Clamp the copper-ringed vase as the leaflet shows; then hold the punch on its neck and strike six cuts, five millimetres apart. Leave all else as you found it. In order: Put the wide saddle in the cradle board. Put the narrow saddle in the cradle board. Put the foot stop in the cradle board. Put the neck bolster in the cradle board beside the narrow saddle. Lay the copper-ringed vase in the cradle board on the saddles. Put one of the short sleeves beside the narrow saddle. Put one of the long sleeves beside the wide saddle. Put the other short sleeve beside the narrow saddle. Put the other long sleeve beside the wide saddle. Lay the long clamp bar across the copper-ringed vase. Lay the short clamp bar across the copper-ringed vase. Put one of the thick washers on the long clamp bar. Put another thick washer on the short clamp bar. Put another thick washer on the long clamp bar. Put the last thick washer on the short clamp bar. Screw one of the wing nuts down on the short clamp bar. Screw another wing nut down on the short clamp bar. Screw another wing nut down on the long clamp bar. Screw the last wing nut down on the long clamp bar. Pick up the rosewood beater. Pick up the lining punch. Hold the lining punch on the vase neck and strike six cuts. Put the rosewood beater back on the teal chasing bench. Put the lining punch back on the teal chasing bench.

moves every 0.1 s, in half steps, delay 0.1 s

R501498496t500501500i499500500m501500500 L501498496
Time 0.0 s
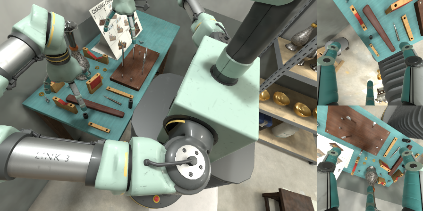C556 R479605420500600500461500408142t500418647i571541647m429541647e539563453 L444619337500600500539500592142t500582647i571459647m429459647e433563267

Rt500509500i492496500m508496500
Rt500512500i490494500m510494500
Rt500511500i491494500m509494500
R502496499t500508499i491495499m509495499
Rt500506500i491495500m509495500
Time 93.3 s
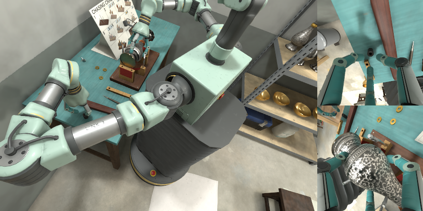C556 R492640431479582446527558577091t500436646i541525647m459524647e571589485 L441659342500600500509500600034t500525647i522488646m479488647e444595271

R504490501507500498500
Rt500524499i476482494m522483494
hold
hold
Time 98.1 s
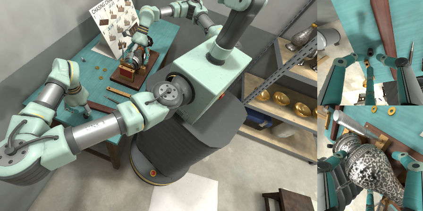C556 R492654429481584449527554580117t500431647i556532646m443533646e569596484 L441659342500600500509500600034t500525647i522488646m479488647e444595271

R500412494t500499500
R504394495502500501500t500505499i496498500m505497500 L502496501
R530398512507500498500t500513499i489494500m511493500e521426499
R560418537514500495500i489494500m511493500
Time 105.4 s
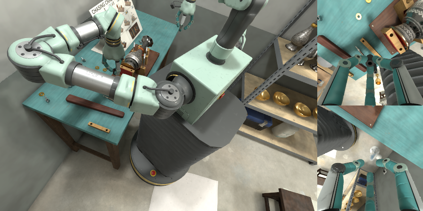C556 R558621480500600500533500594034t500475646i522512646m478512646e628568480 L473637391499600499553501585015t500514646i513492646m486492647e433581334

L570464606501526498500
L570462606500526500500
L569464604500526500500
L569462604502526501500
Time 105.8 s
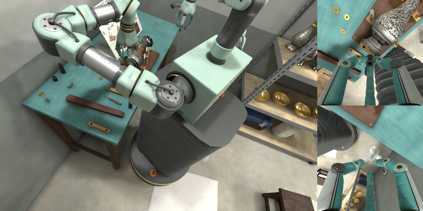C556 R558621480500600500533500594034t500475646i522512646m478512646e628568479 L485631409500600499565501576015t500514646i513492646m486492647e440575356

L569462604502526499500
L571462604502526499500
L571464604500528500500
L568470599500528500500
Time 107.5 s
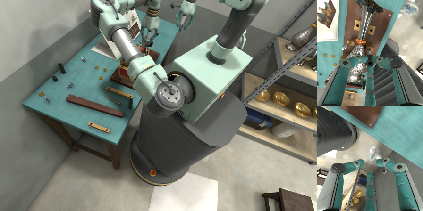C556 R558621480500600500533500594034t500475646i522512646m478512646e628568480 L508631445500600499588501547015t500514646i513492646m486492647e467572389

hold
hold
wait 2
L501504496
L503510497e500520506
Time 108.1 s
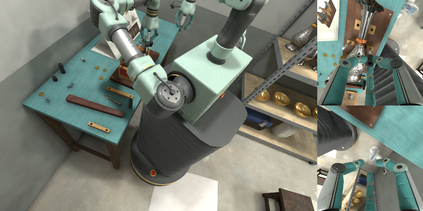C556 R558621479500600500533500594034t500475646i522512646m478512646e627568480 L508631445500600499588501547015t500514646i513492646m486492647e466572388

L503514497498500499500e504520509
L503516497
L501516498
L499518498
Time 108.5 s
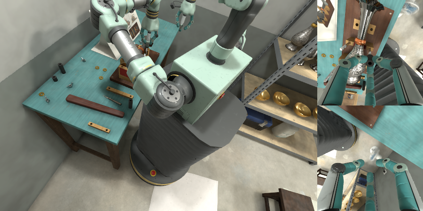C556 R558621479500600500533500594034t500475646i522512646m478512646e627568480 L509634445500600498588501547015t500514646i513492646m486492647e466574389

L499514496
Lt499489494m519510488
hold
hold
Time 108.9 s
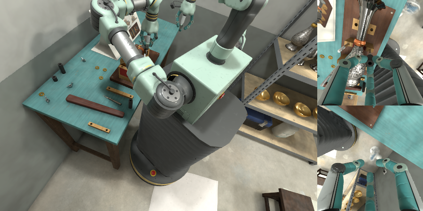C556 R558621479500600500533500594034t500475646i522512646m478512646e627568480 L508636445500600498588501547015t500514646i513492646m486492647e466576389

hold
L501518498
L501540498
L501556496
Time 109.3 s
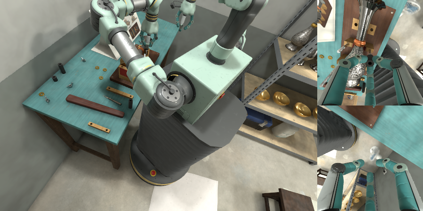C556 R558621479500600500533500594034t500475646i522512646m478512646e627568480 L508638445500600498588501547015t500515646i513492646m486492646e466576389

L501554496
L501544496
L501534498
L501520498
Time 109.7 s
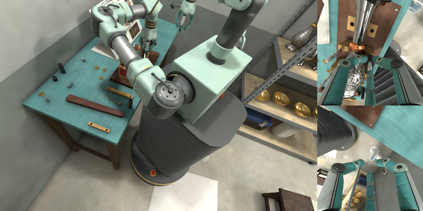C556 R558621479500600500533500594034t500475646i522512646m478512646e627568480 L508647445500600498588501547015t500515646i513492646m487492646e465582390

hold
Lt499489495i484508491
Lt499489495
Lt499489495
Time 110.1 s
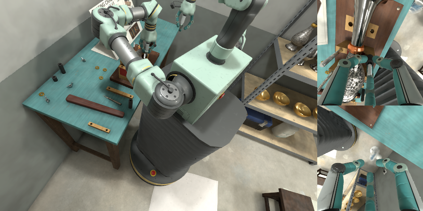C556 R558621479500600500533500594034t500475646i522512646m478512646e627568480 L508649445500600498588501547015t500515646i513492646m487492646e465584391

Lt499491496i488506493m514508492
Lt500497499i496502498m505503498
Lt500501500i501500500m499500500
Lt500502500i502499500m498499500
Lt500503500i502498500m498499500
Lt500503500i502498500m498499500
Li502499500
Lm498499500
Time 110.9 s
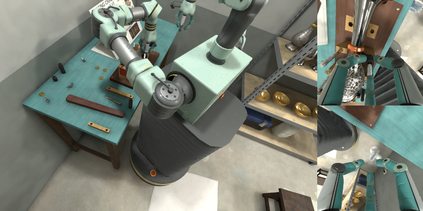C556 R558621479500600500533500594034t500475646i522512646m478512646e628568480 L508649445500600498588501547022t500519646i517490646m483491647e465584391

Lt500502500i501499500
L499498496i501499500
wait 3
L501474496
L501450498502498501500
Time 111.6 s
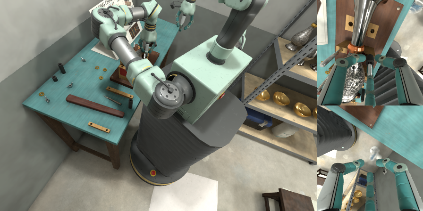C556 R558621479500600500533500594034t500475646i522512646m478512646e627568480 L508649445500600498588501547026t500521646i518489646m482490647e465584390

L499414504502492501500
L494396513500482500500t500504500i503498500m497498499
L479396532501456498500
L461414543501430498500m497498500e521466506
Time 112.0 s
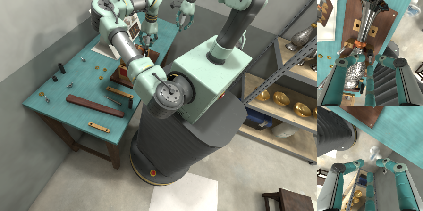C556 R558621479500600500533500594034t500475646i522512646m478512646e627568480 L508636446500600499585501552029t500523646i519489646m481489646e466577390

L427452532503410497500
L398486507503402497500
L376512483503400497500
L367522472505400497500
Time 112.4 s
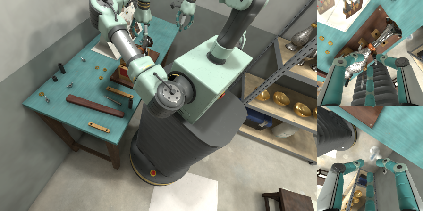C556 R558621479500600500533500594034t500475646i522512646m478512646e627568480 L496628451502600500549499587034t500525646i521488646m479488647e465573388

R499496496 L368526468504402499500
L370526469504402499500
L369526470504402501500
L369526470504402501500
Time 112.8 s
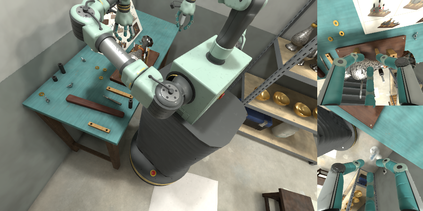C556 R557621479500600500533500594034t500475646i522512646m478512646e627568480 L473633447502600504494496600034t500525646i521488646m479488647e453578378

L368526466504402501500
L370526460503402503500e463536453
L373526451503400503500
L378526444503400503500
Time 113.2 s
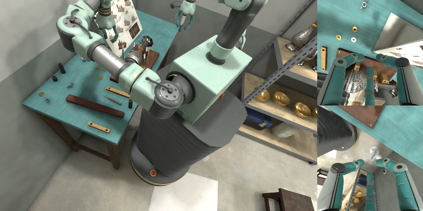C556 R557621479500600500533500594034t500475646i522512646m478512646e628568480 L451638442498600506440494580034t500525646i521488646m479488647e445583369

L381524436503400505500
L384524431503402505500
L385524427503402505500
L385526427503402505500
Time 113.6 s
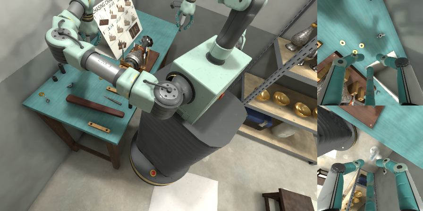C556 R557621479500600500533500594034t500475646i522512646m478512646e628568479 L430642431493600505406491534034t500525646i521488646m479488647e440588359

L385526427501402504500
L387526430501402504500
L390524431498406506500
L396524434498410506500
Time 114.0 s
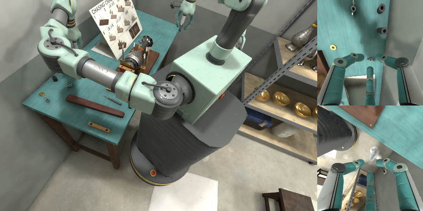C556 R557621479500600500533500594034t500475646i522512646m478512646e628568479 L410647420489599501403489477034t500525646i521488646m479488647e436592351

L414518443499426504500
L434514455499442504500
L462506473499466502500
hold
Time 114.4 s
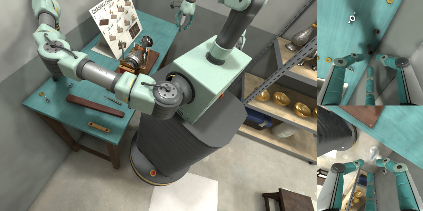C556 R557621479500600500533500594034t500475646i522512646m478512646e628568479 L396651411488599495422487439034t500525646i521488646m479488647e436594351

L497498495
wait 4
L502498499
hold
hold
L505518497
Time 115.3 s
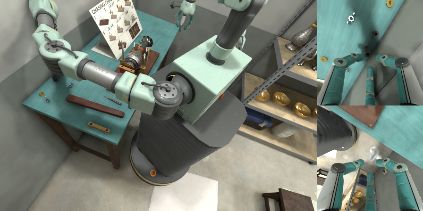C556 R557621479500600500533500594034t500475646i522512646m478512646e628568479 L395651410488599494424487436034t500525646i521488646m479488647e436594351

L507536498
L505554495500498500500
L503554497
L501546496
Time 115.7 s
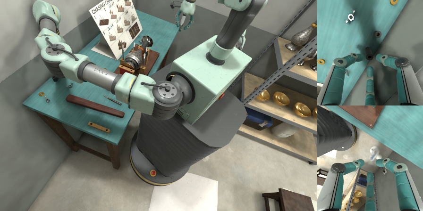C556 R557621479500600500533500594034t500475646i522512646m478512646e628568479 L395657410488599494424487436034t500525646i521488646m479488647e436598351

L503534497
L503518497
hold
hold
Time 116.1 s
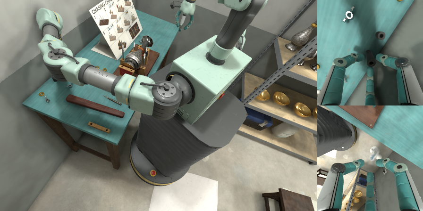C556 R557621479500600500533500594034t500475646i522512646m478512646e628568479 L395663410488599494425487436034t500525646i521488646m479488647e436602351

hold
Lt500492500i493504500m507504500
Lt500489500i490506500m510506500
Lt500488500i490506500m511506500
Lt500498499i497502498m504502498
Lt500493496i491506494m510506493
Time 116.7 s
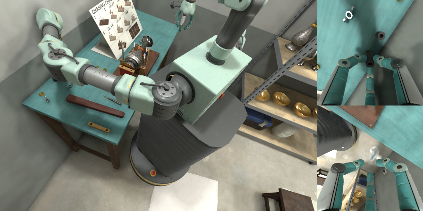C556 R557621479500600500533500594034t500475646i522512646m478512646e628568479 L395663410488599494425487436017t500516647i514492647m485491648e436602351

Lt500487492i483510489m517510488
Lt500485492i481510488m519511488
hold
Li482509489
